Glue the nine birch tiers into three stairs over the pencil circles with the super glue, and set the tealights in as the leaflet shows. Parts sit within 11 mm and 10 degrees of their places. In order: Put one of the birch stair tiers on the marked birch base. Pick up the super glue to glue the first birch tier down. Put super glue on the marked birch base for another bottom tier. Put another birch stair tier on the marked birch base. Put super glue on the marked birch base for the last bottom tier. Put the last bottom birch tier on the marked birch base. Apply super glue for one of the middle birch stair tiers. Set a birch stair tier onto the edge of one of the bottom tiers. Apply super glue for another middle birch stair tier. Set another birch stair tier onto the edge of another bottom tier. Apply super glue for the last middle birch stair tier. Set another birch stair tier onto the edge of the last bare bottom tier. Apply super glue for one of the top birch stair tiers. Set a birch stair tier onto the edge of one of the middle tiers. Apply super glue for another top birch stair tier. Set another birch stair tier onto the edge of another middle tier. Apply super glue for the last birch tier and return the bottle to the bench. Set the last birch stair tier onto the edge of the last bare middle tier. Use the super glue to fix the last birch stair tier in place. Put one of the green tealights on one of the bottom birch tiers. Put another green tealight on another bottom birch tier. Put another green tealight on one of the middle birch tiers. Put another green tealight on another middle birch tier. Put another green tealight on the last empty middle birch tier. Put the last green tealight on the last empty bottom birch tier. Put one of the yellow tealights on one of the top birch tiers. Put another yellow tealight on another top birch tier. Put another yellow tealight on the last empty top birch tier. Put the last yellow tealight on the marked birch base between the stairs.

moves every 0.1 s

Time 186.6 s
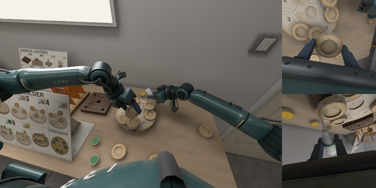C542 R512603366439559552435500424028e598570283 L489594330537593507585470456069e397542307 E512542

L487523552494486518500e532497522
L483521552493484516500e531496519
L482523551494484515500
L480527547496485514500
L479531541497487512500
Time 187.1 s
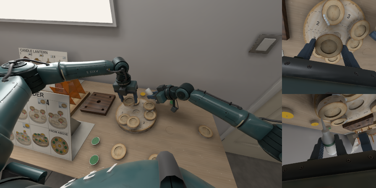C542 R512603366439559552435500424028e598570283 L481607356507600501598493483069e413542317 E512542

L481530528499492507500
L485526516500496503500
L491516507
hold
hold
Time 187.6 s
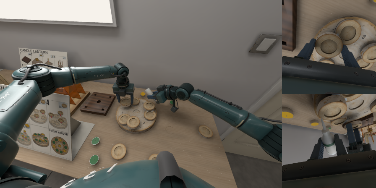C542 R512603366439559552435500424028e598570283 L474617364500600500600500491069e417547318 E512542

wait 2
L500500500
L500502500
L500504501
L501506501
L501506500
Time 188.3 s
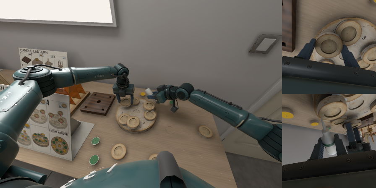C542 R512603366439559552435500424028e598570283 L474618365500600500600500491069e417547319 E512542

L500505500
hold
hold
L500500500
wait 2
L500501500
L500502500
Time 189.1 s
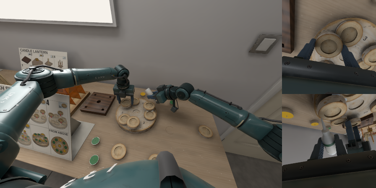C542 R512603366439559552435500424028e598570283 L474620365500600500600500491069e418548318 E512542

hold
hold
hold
L500500500
L500501500
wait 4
L500501500
hold
hold
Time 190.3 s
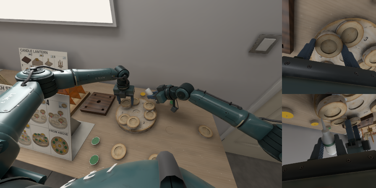C542 R512603366439559552435500424028e598570283 L474621365500600500600500491069e418548319 E512542

hold
hold
hold
hold
hold
hold
hold
hold
hold
hold
hold
L500500500
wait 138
L500499500
hold
L500498500
hold
hold
hold
hold
hold
hold
hold
hold
hold
hold
hold
L500500500
hold
hold
hold
L500500500500500500517
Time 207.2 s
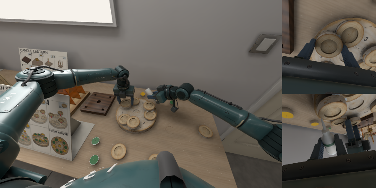C542 R512603366439559552435500424028e598570283 L474621365500600500600500491070e418548318 E512542

hold
hold
hold
L501494498
L503479493
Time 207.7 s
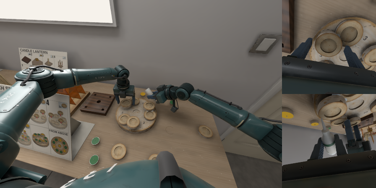C542 R512603366439559552435500424028e598570283 L475619364500600500600500491086e418548318 E512542

L506465486
L512462475502499501500
L517470464503498501506
L521484457504497501500
L523494453504496500500
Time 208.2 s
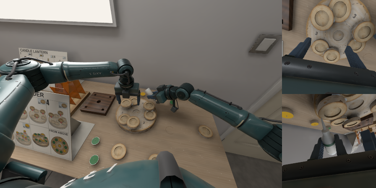C542 R512603366439559552435500424028e598570283 L483605348500600506600501494092e414541318 E512542

L524499450504496500500
L524500450504497500500
L524501451504497501500
R497500497500498500500 L524501451504497501500e526499509
R488500488500494500500 L524500451504497500500
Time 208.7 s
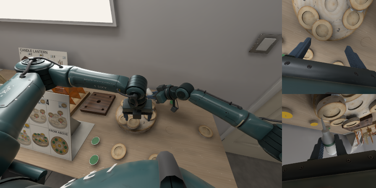C542 R511602365438559551437500423028e598570283 L496604322498599515600502500092e422541321 E512542

R477499479500489501500 L525499451505497500500
R469497473500485501500 L524499452505496500500
R464498468500482502500 L524503452505496500500
R464498467501482503500 L523509453504497499500
R463499466501482504500 L521518457504497499500
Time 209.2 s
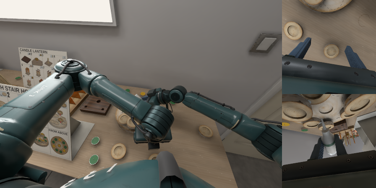C542 R494601350424556532461499408028e595572284 L510606298498597523600500506092e445544324 E512542

R464500467502482505500 L518531464
R467503470502484505500 L513538474501499500500
R476510478502489505500e488511498 L508534483
R485512486502493503500 L504524491
R494508494 L502512496
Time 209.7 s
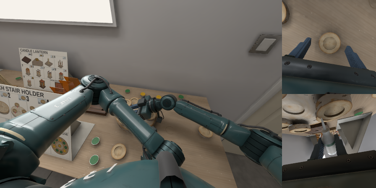C542 R482606338415550516482501402028e589578284 L515623287498597525600500508092e459556321 E512542

L501504499500500500500
hold
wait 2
R500502501
R500504502
R500505501
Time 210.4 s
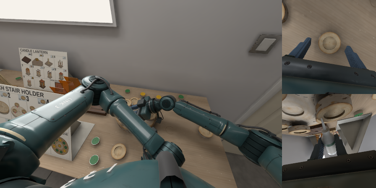C542 R481607338415550516482501402028e588579284 L515623287498597526600500508092e460557321 E512542

R500503500
R500502500
R500502500
hold
R500501500
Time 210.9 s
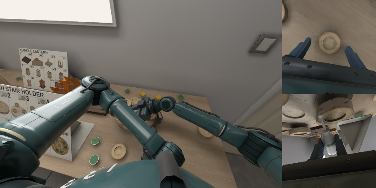C542 R481608338415550516482501402028e588580283 L515623287498597526600500508092e460556321 E512542

R500501500
R500502500
R500500500
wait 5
R501500497 L502509500
R502500493 L503518500
R503499491 L503521500
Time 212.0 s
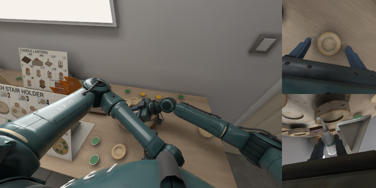C542 R482608336415550516482501402028e589580283 L516628287497597525600501508092e460558320 E512542

R502499491 L501517500
R502500491 L500510500
R502500491
R501500490499499501500
R501499491
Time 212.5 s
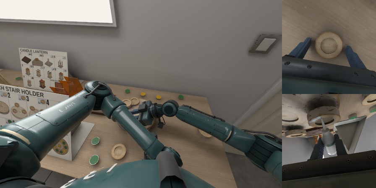C542 R483608332415550515482500402028e592580281 L516631287498597526600500508092e460561319 E512542

R501496495500500500500
R501493499
R500494500
hold
hold
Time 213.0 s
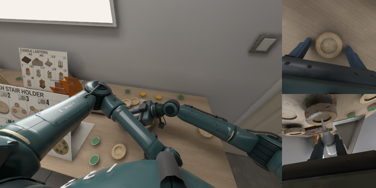C542 R483606331415550516482500402028e593579280 L516631287498597526600500508092e460561319 E512542

L500500500500500500463
hold
hold
hold
hold
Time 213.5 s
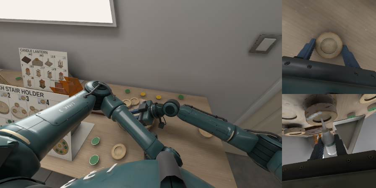C542 R483606331415550516482500402028e593579280 L516631287498597526600500508069e460561319 E512542

hold
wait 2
R503495514 L500483502
R506490530 L499466506500498500500
R509485544 L495459517500494500500
R511483551 L491462530499490500500
